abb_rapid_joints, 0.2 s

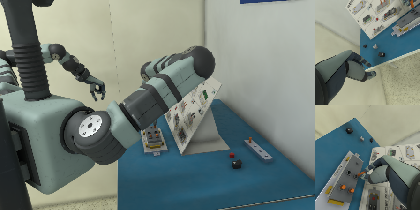R joints 123 30 67 119 52 10 -32, 479 -52 89, 1 0 -100, 87 49 1, 0, tips 13 32 105, 14 48 105, 6 38 52, -8 36 47. L joints 147 64 53 123 60 -6 -51, 461 255 149, 0 0 -100, -94 35 0, 8, tips 13 -25 105, 13 -54 106, 5 -36 62, -8 -34 55. Torso joints 663. Base. Camera -273 -647 517, 74 57 -35, 59 -80 -6
T_ROB_R: MoveAbsJ [123.4,30.4,66.6,118.7,51.7,9.9,-31.6], vmax, fine, tool0;
T_ROB_R: g_MoveTo 0.0;
T_ROB_R: Set_thumb [13.0,32.0,104.6];
T_ROB_R: Set_index [13.5,48.2,105.4];
T_ROB_R: Set_middle [5.6,38.3,52.3];
T_ROB_R: Set_ring [-8.4,35.7,46.9];
T_ROB_L: MoveAbsJ [146.8,64.1,53.1,122.6,60.2,-5.5,-50.8], vmax, fine, tool0;
T_ROB_L: g_MoveTo 7.7;
T_ROB_L: Set_thumb [13.0,-24.6,104.8];
T_ROB_L: Set_index [13.2,-53.6,105.8];
T_ROB_L: Set_middle [5.4,-36.2,62.0];
T_ROB_L: Set_ring [-8.2,-33.6,55.3];
Set_torso [662.6];
Set_base [0.0,0.0,0.0];

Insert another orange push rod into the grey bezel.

T_ROB_R: MoveAbsJ [123.1,31.1,66.5,119.1,50.9,10.6,-32.4], vmax, fine, tool0;
T_ROB_R: Set_thumb [13.6,41.0,101.9];
T_ROB_R: Set_index [15.3,39.5,102.5];
T_ROB_R: Set_middle [5.5,38.3,52.2];
T_ROB_R: Set_ring [-8.4,35.8,46.8];
T_ROB_L: g_MoveTo 8.1;
T_ROB_L: Set_thumb [13.0,-24.8,104.8];
T_ROB_L: Set_index [13.1,-53.6,105.7];
T_ROB_L: Set_middle [5.4,-36.2,62.2];
T_ROB_L: Set_ring [-8.2,-33.6,55.4];
Set_base [0.0,0.1,0.0];
